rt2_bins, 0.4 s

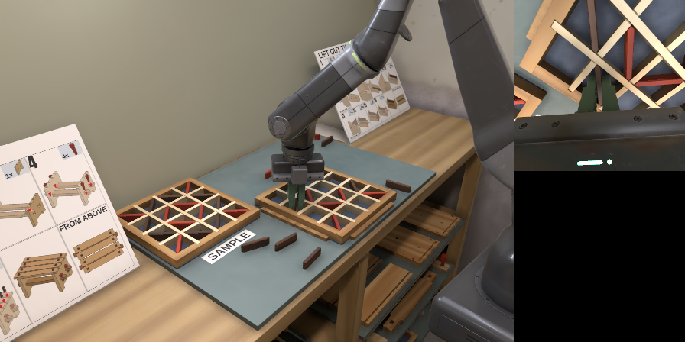R 517 112 32, 0 1 -100, -63 -78 0, 7. Base. Camera -85 767 575, 66 -59 -46, -67 -74 -1

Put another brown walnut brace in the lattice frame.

0 128 128 128 128 128 128 214 128 128 128
